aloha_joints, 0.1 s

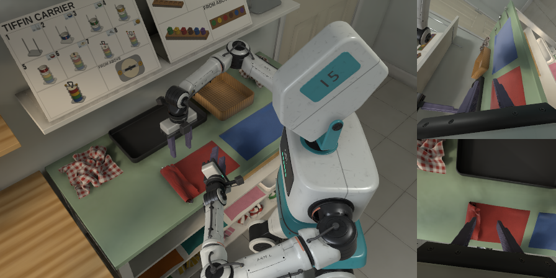R joints 105 44 -102 98 -80 87 100, 480 -218 902, 0 0 -100, -74 -67 0, 60. L joints 73 19 -103 105 104 -4 86, 337 -216 877, -5 -96 -28, -52 26 -81, 40. Torso joints 293. Base. Camera 360 675 1942, 1 -67 -74, -100 -2 0
[1.272, 0.328, -1.802, 1.836, 1.822, -0.064, 1.503, 0.32, 1.829, 0.770, -1.785, 1.703, -1.392, 1.512, 1.748, 0.47, 0.293, 0.000, 0.000, 0.000]

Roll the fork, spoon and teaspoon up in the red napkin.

[1.210, 0.377, -1.838, 1.867, 1.878, 0.185, 1.669, 0.32, 1.829, 0.769, -1.785, 1.703, -1.392, 1.512, 1.748, 0.47, 0.293, 0.000, 0.000, 0.000]
